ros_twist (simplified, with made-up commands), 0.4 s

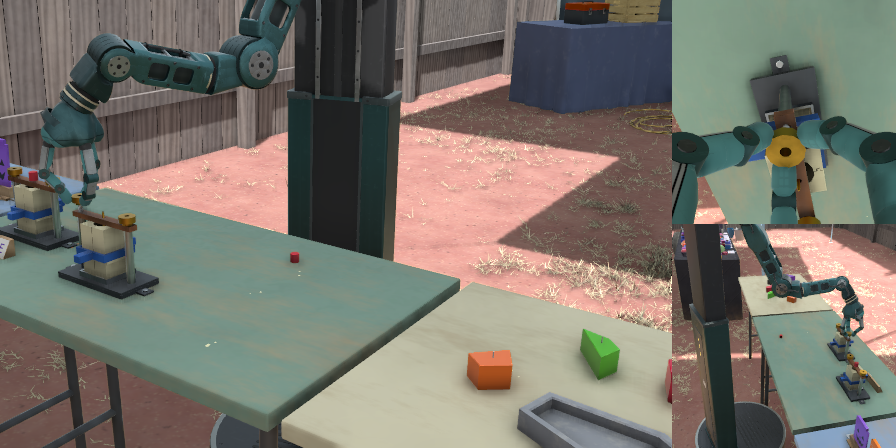R 465 -284 145, 0 0 -100, -54 84 0, 21, tips 0 -17 152, 17 10 152, -17 10 152. Base. Camera 1579 560 555, -90 -30 -32, -33 95 2

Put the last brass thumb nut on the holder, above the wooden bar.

twist: {linear: {x: 0.000, y: -0.001, z: -0.019}, angular: {x: 0.00, y: 0.00, z: 0.00}}
gripper: {position: 0.006}
thumb: {thumb_x: 0.000, thumb_y: 0.000, thumb_z: 0.002}
index: {index_x: 0.000, index_y: 0.000, index_z: 0.000}
middle: {middle_x: 0.002, middle_y: -0.002, middle_z: -0.001}
cmd_vel: {linear: {x: 0.000, y: 0.000}, angular: {z: 0.000}}
